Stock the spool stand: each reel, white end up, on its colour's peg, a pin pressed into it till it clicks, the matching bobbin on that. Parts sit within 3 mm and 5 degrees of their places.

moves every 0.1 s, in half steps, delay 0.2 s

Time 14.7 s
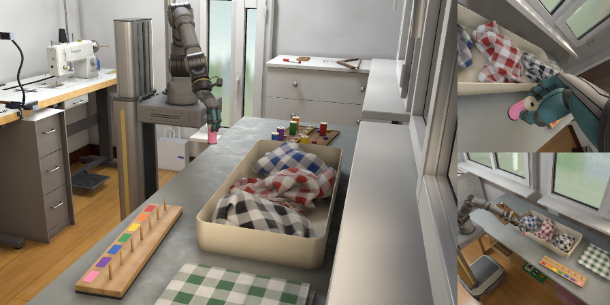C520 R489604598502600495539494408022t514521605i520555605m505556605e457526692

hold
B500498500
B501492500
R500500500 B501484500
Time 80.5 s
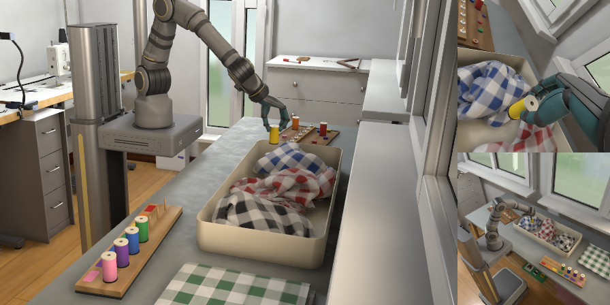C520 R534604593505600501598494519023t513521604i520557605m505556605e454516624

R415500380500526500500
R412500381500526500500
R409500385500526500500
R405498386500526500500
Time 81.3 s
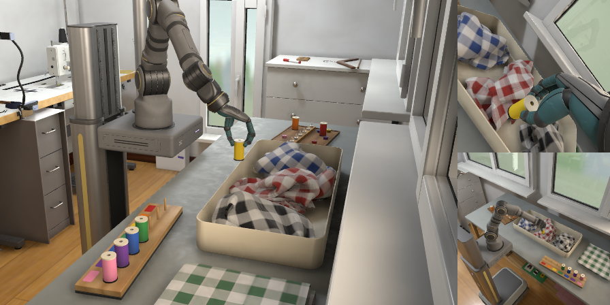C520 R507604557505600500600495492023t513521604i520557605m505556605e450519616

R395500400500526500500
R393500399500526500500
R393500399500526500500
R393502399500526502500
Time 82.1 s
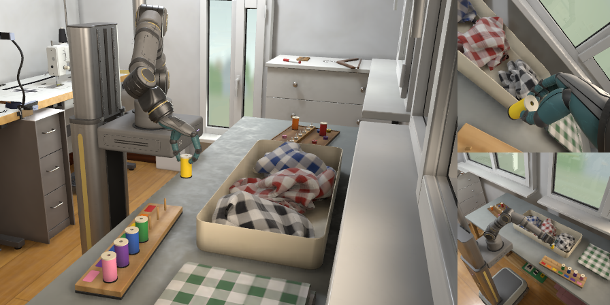C520 R470605521504600499592495462023t513521604i520557605m505556605e443529599

R432562435500520500500
R457564458500514502500
R480546481t500514497
R493526494498504500500
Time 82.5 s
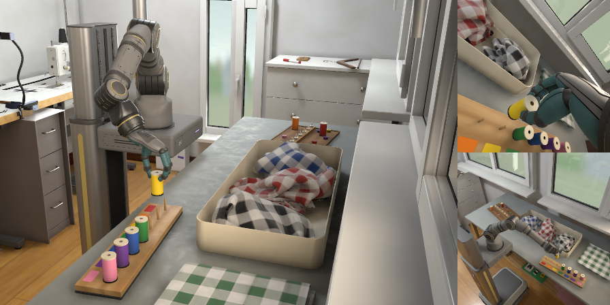C520 R456613507505600498587495451023t513521604i520557605m505556605e438539590

hold
hold
hold
R502498500
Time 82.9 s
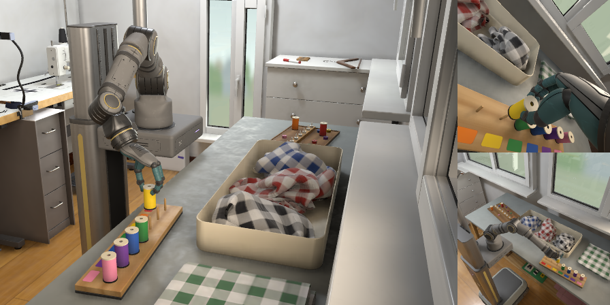C520 R454617506505600498585495448023t512521604i520557605m505555605e438541589

hold
hold
R504498501
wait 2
R501516502
R500534502501500502500
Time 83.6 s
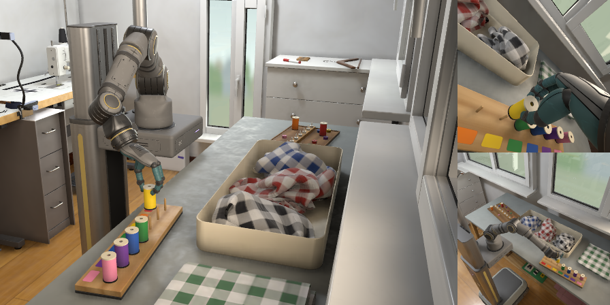C520 R454617506505600497585495448023t512521604i520557605m505555605e438541589

R500544502t502515496
R500544502502500500500
R500544500
R500550502
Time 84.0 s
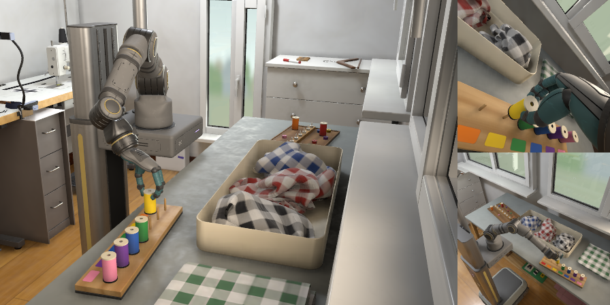C520 R454622506504600498586496448023t512521604i520557605m505555605e438543588

R502548500
R502540500
R502524500
hold
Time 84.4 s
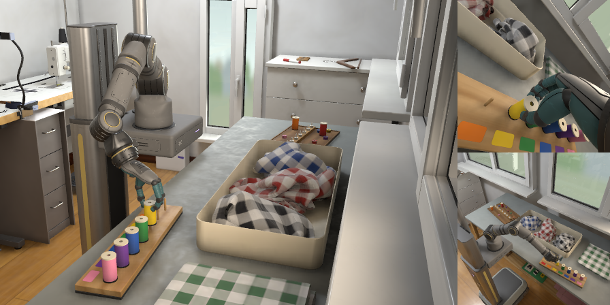C520 R454630506504600499586496448023t512521604i520557605m505555605e437547586

hold
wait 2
R502502500t501512497i500495499m500495498
Rt500504500i500498500m500498500
Rt500499500i500501500m500501500
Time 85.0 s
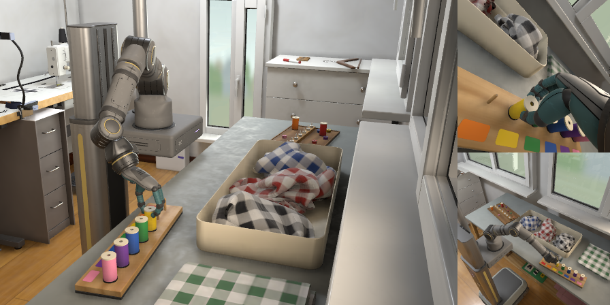C520 R454632506504600498586496448023t512521604i520557605m505555605e437548585

Rt500499500i500501500m500501500
Rt500498500i500502500m500502500
Rt500498500i500503500m500502500
Rt501494500i500506500m500507500
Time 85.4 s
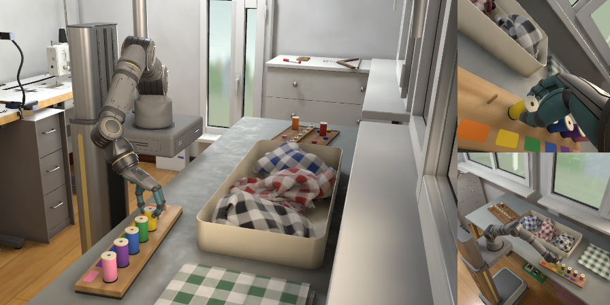C520 R454632506504600498586496448027t512519605i520558605m505557605e437548585

R500496500t501491499i500510500m500511500
R500476500
R503450503500498500500t500495500
R518422517500492500500
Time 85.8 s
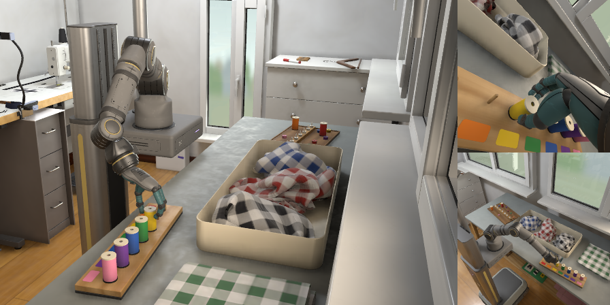C520 R454632506504600499586496448043t513511604i520567605m505567605e437547585

R538408536500484500500m500501500
R564414559500478500500
R583434579500476500500
R597458590500474500500e537436557
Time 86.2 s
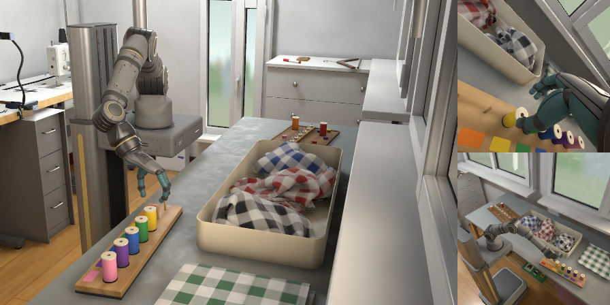C520 R459619511504600498589495454048t512509605i520569605m505569605e439539591

R604476596500474500500
R605488598502474500500
R605496600502474500500
R602498602502474500500
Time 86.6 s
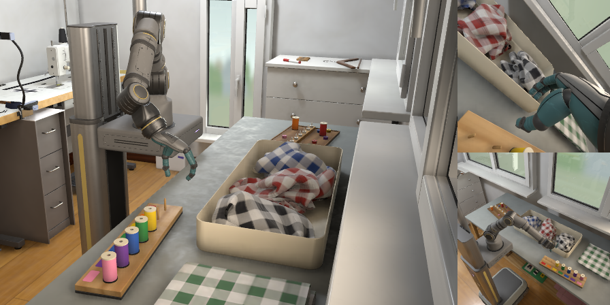C520 R475613526505600499594495467048t512509605i520569605m505569605e444529600

R602500602500474500500
R602500602500474500500
R600500603500476500500
R598500605500476500500
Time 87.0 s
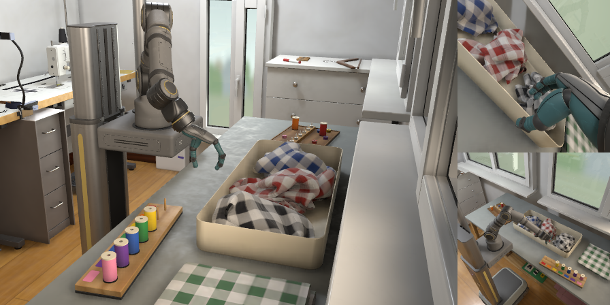C520 R491613543504600499598496481048t512509605i520569605m505569605e448523607

R597500607500474500500
R597500607500474500500
R595500608500474500500
R592500610502476499500
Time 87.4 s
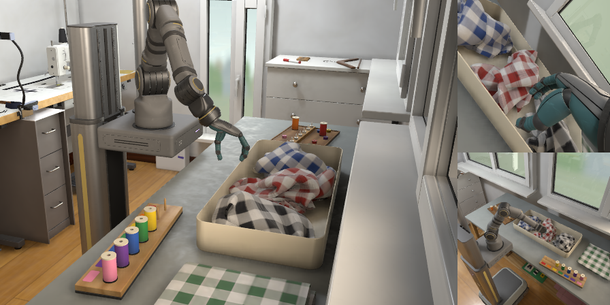C520 R507613560504600500600496496048t512509605i520569605m505569605e451520614

R589500613502474499500
R587500613500474498500
R584500616500474500500
R582500617500476500500
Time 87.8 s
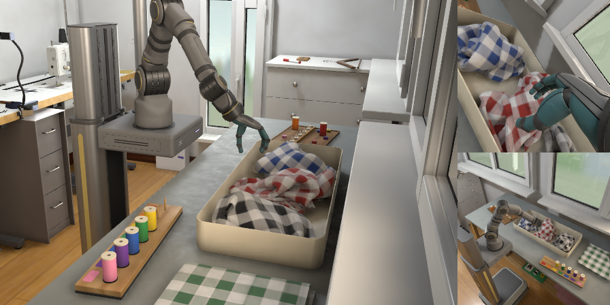C520 R522613578505600501599495510048t512509605i520569605m505569605e454519618

R578500616500476500500
R569500610500478500500
R559500595500480500500
R537498565
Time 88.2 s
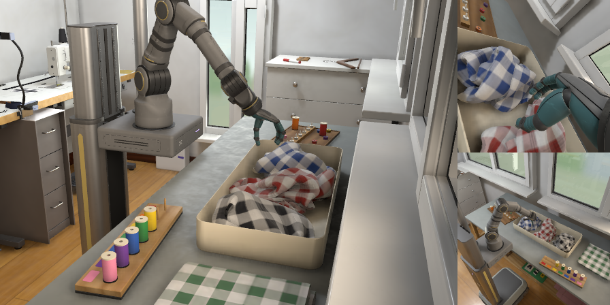C520 R535614597504600501597496523048t512509605i520569605m505569605e458519622

R520498534500492498500
R506498510
hold
hold
